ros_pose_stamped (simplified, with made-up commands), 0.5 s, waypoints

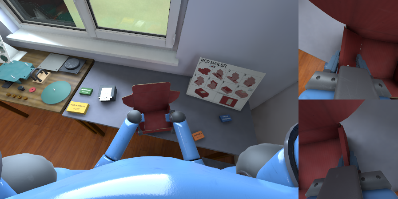R 446 -165 25, 42 3 -91, 8 -100 1, 13. L 419 64 55, 32 0 -95, 8 -100 3, 52. Base. Head -2 59. Camera 93 -2 867, 51 -2 -86, -4 -100 0
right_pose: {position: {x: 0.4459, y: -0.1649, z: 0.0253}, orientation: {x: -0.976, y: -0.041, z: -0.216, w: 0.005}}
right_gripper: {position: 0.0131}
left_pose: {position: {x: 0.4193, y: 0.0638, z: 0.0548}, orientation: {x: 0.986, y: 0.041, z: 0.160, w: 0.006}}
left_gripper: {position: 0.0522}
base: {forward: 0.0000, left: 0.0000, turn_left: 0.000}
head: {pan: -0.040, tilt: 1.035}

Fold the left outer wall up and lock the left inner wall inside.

right_pose: {position: {x: 0.4450, y: -0.1651, z: 0.0131}, orientation: {x: -0.976, y: -0.039, z: -0.216, w: 0.005}}
right_gripper: {position: 0.0077}
left_pose: {position: {x: 0.4261, y: 0.0821, z: 0.0291}, orientation: {x: 0.976, y: 0.051, z: 0.207, w: -0.037}}
left_gripper: {position: 0.0269}
base: {forward: -0.0001, left: 0.0002, turn_left: 0.000}
